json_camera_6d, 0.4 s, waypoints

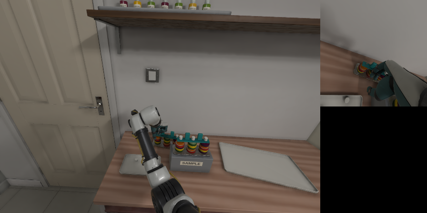R -20 167 731, -4 89 45, 42 -39 82, 25, tips 15 26 124, 24 67 125, 7 67 125, -10 40 66, -22 39 59. Base. Camera 622, 4 -89 -44
{"arm": {"position": [-0.020, 0.167, 0.731], "rotation": [-0.906, -0.224, 0.360, 0.421, -0.389, 0.819], "gripper": 0.025, "thumb": [0.015, 0.026, 0.124], "index": [0.024, 0.067, 0.125], "middle": [0.007, 0.067, 0.125], "ring": [-0.010, 0.040, 0.066], "little": [-0.022, 0.039, 0.059]}, "base": [0.000, 0.000, 0.000]}

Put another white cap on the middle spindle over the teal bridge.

{"arm": {"position": [-0.136, 0.266, 0.713], "rotation": [-0.961, -0.155, 0.228, 0.273, -0.416, 0.867], "gripper": 0.025, "thumb": [0.015, 0.026, 0.124], "index": [0.024, 0.067, 0.125], "middle": [0.007, 0.067, 0.125], "ring": [-0.010, 0.040, 0.065], "little": [-0.021, 0.039, 0.059]}, "base": [0.000, 0.000, 0.000]}
